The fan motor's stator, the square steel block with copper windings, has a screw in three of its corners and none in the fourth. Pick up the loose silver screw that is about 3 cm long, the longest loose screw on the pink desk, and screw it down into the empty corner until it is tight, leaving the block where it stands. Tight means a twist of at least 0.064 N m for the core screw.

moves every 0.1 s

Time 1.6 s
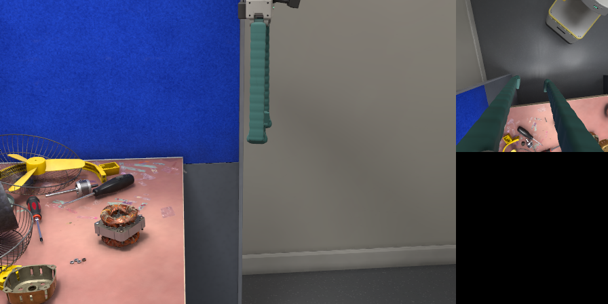C522 R516608555502600500487501401090e619500477

R447520485500488502460
R448521486499489502460
R448520485499489502460
R448521486500489502460
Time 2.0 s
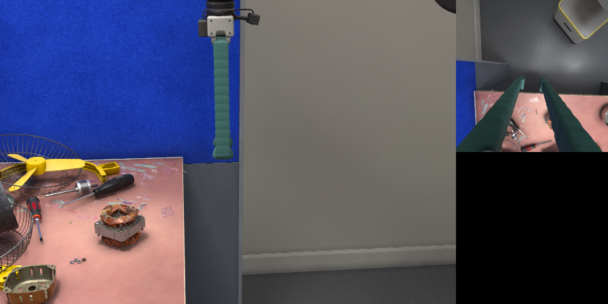C522 R493617549501600500504500400054e602511479

R450519486500489502464
R453519487500491501500
R457520489500493501500
R459519489500494502500
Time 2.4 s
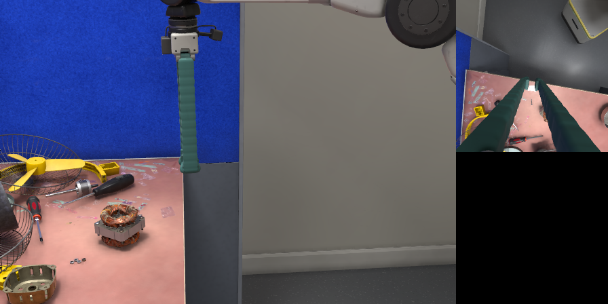C522 R473625543501600500517500401022e586525480

R462518490500495502500
R463518489499495501500
R463518490499496501500
R464518490500496501500
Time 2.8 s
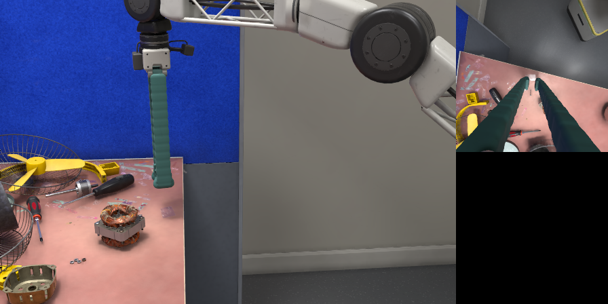C522 R457633539501600500524500403022e572540481

R463517489500496501500
R468515491500496501500
R477513495
R486505496500499501500
